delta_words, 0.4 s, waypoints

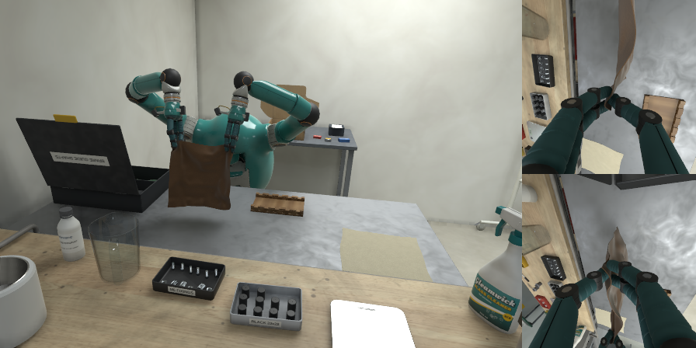R -299 342 1178, 10 94 -33, 16 31 94, 0, tips 0 -7 147, 12 5 148, -12 6 147. L -95 341 1142, -17 94 -29, 15 32 94, 0, tips 0 7 147, 12 -3 148, -12 -4 148. Base. Camera 621, 1 36 93, 100 -3 0

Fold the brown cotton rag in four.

R down 26 away 20 tipnear 3 tipleft 1t500510496i500491496m500493497 L right 6 down 28 away 20 tipnear 3 tipright 1t500490496i500509496m500508496 B500500500
